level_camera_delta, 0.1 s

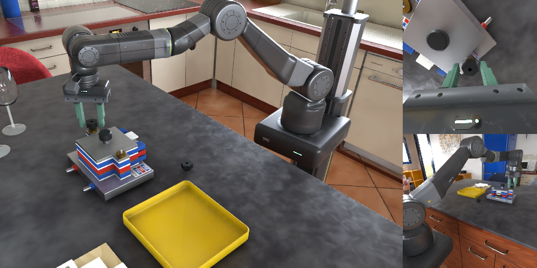R -287 504 847, 0 100 0, -100 0 -2, 42. Base. Camera 628, 2 53 85, 100 -4 0

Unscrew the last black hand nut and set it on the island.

R500500500500558500500 B500500500
